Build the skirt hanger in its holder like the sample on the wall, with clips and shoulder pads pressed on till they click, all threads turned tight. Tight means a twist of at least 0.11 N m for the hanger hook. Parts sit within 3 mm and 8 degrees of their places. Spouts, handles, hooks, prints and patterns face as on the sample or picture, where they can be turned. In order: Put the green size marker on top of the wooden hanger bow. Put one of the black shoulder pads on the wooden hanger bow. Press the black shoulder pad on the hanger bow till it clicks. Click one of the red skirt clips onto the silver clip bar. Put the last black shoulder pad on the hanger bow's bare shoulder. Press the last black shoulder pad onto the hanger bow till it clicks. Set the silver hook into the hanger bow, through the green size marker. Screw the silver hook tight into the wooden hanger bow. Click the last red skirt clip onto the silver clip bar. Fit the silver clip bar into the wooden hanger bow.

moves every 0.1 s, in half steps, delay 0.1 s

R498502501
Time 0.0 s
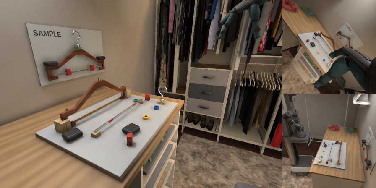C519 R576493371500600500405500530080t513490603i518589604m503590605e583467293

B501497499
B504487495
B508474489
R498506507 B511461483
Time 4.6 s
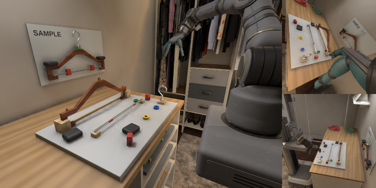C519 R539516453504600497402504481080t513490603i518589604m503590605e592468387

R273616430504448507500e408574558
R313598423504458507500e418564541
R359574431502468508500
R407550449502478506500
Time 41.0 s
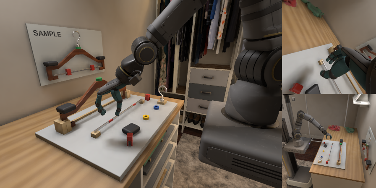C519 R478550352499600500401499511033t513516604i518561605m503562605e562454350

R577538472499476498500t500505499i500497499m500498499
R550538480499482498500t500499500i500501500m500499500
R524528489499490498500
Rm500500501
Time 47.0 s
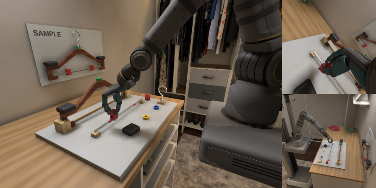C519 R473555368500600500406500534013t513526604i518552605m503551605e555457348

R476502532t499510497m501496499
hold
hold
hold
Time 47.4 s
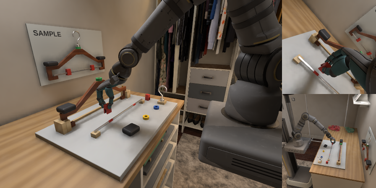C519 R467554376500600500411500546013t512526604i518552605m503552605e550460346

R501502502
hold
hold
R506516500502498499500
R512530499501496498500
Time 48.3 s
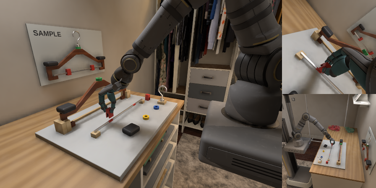C519 R469559375500600501410500544013t512525604i518552605m504551606e548461346

R501520502
R501516502
hold
R501506502
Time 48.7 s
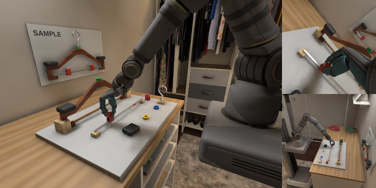C519 R469563375500600501410500544013t512525605i518551605m504551606e546463346

Rt502511497m500496498
hold
hold
R501510502t502521492i499488496m500492497
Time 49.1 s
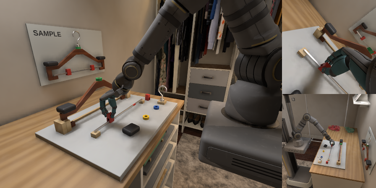C519 R470564375500600501410499543013t513525605i518552605m503551605e546463346

R501516502t504535482i499478490m501487494
R501522502t506541475i499473486m501484492
R501524502i499473485
R501524502i499472485m500483491
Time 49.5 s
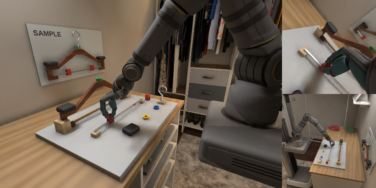C519 R470565375500600501410500543011t514527604i517551605m504551605e545464346

R500526500t505540475
R500532500499500498500
R501536502
R501536502
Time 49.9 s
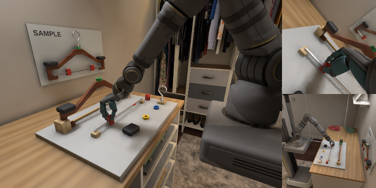C519 R469567375499600501410499544011t513527604i518551605m502550605e544465346

Ri498473485m503485493
R502534501
hold
R496506501500500500500
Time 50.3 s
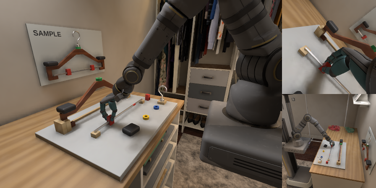C519 R469567376499600501410499544011t514526604i518550604m508549604e543465346

R496504499
hold
hold
hold
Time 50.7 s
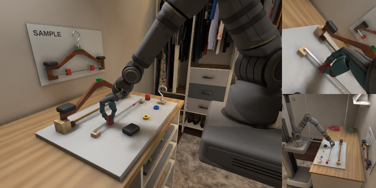C519 R469567376499600501410499544011t515525604i518549604m508549605e544465346

R500506500
hold
R500504500i498475487
Rt501522492i499487495m498493497
Rt500499500i500499500m500499500
Ri500501500m500501500
Rt500499500i500502500m501502500
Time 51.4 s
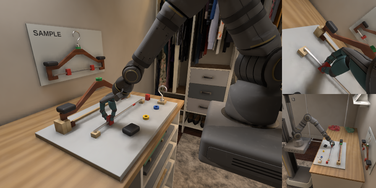C519 R469567376499600501410499544013t515524605i519550605m508550605e544465346

Rt500499499m501502499
R501504502t500497500i500503500m501503500
Rt499494500i499508500m500506500
Rt498496500i499509500m498506500
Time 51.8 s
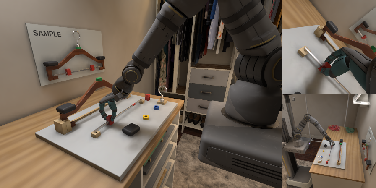C519 R469567375499600501410499544018t515522604i519552605m508552605e544465346

Rt498498500i499505500m497505500
Rt499501500
Rt499500500i500501500m497503500
hold
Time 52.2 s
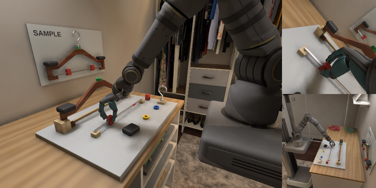C519 R469567376499600501410499544028t513518604i518559605m506558605e544465346

hold
hold
R504490499
R508472498500502500500t500499500i500501500m500501500
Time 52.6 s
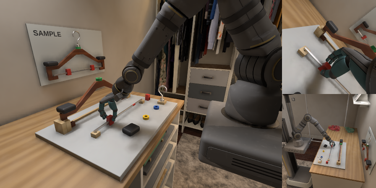C519 R469567376499600501410499544029t513518604i518560605m504561605e544465346

R529462486500506500500t500493500i500507500m500506500
R557464472499514498500t500488500i500512500m500512500
R585474456499520498500t500487500i499513500m500513500
R604482447499526498500
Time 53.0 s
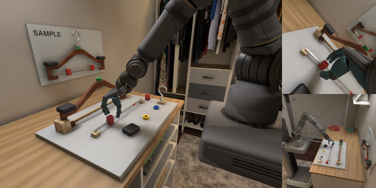C519 R475561373499600501412499548044t512511604i518568605m504568605e550461342

R595494453499526498500
R573510465499524498500m500501500
R543516482499518498500
R519516493500510500500
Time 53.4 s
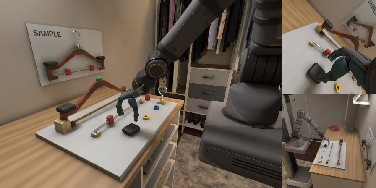C519 R490560365500600500420500560057t512504604i517574605m504575605e562459328

hold
hold
hold
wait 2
R499518502
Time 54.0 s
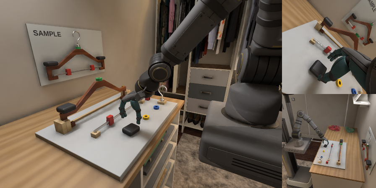C519 R491561364500600500422500562058t512504604i517574605m504575605e563461324

R498532501499502498500
R499546502
R498548501
R499546502
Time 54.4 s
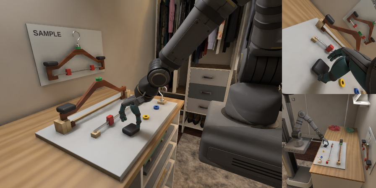C519 R491566364501600500422500563058t512504604i517574605m504575605e560462323

R499540502
hold
R499514502
hold
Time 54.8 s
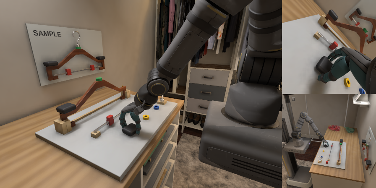C519 R491571364501600500422500563058t512504604i517574605m504575605e555465323

R501504502t500504500i500496500m500497500
Rt500506500i500494500m500495500
hold
Rt500505500i500494500m500495500
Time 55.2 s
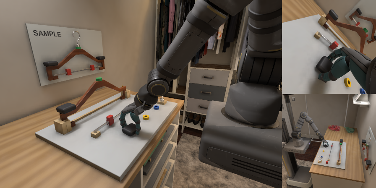C519 R491572364501600500422500563050t513508604i517570605m504571605e555466323

Rt500505500i500495500m500495500
Ri500495500m500495500
Rt500499500i501500500m500495500
Rt500502500i500499500m499500500
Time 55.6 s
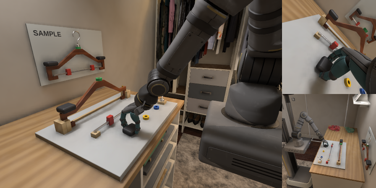C519 R491571364501600500422500563043t512510604i517566605m504567605e555466323

Rt501507500i500497500m499500500
Rt501512499i500494500m500499500
Ri500493499m500497499
Rt500511498i500492499m501495499
Ri500491499
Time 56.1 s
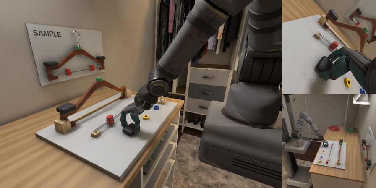C519 R491571364501600500422500563042t513512605i518566605m503567605e555466323

Rt500511498i500492499
hold
hold
R499480504500498500500
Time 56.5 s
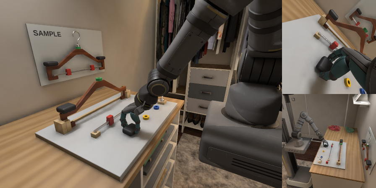C519 R491572364501600500422500563041t512512604i518565605m504566605e555466323

R496456509
R494430531500496500500
R489422557500494500500
R481434590500492500500
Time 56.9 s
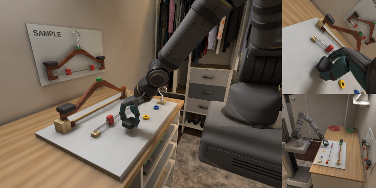C519 R490563366501600500421500562041t512512604i518565605m504566605e559462325

R476452615500492500500
R471466628500494500500
R470470633500494500500
R472470630500494500500
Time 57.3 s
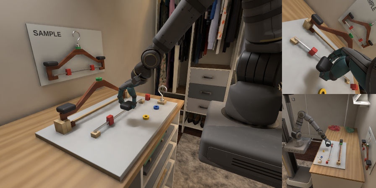C519 R486555384501600500419501558041t512512604i518565605m504566605e560456341

R472470632501494502500
R473472634501494502500
R473472636499494502500
R473472636498494501500t502512499
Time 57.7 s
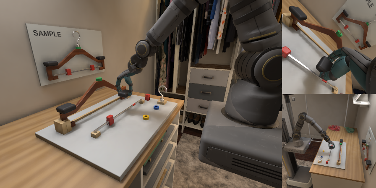C519 R481549406501600501416500555041t512512604i518565605m504566605e557456359

R474472638499494502500
R473476636501492502500
R473480636501492502500
R474494632500492500500
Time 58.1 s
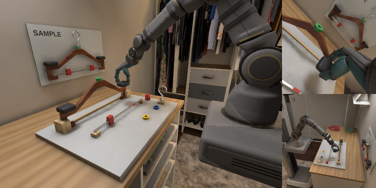C519 R476544429501600500414501551041t513512604i518565605m504566605e555460374

R476508623500492500500
R482528594
R487540559501496502500
R495536528
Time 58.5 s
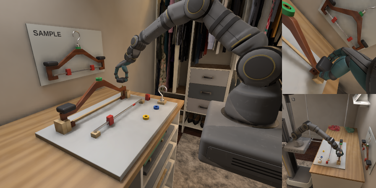C519 R472546448501600499412501547041t513512604i518565605m504566605e550471387

R498522509502498501500
hold
hold
R500502500
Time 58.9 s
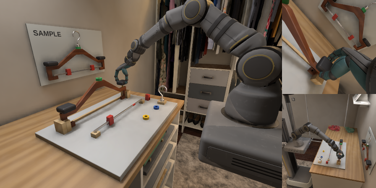C519 R472549450500600500412500547041t513512604i518565605m504566605e549474391

hold
Rt500512498
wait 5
R501502498
hold
hold
